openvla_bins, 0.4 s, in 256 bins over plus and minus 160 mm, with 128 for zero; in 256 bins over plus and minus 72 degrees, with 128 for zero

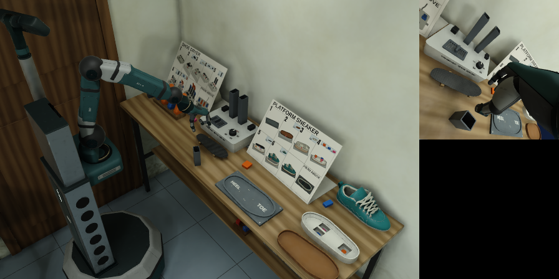R -38 -57 1882, 7 82 57, 94 -25 25, 38, tips 15 10 124, 15 83 125, 7 43 74. Base. Camera 1370, -2 -76 -66

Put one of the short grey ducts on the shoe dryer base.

109 166 122 129 134 133 102 128 128 128 128 128 128 128 128 128 128 128 128
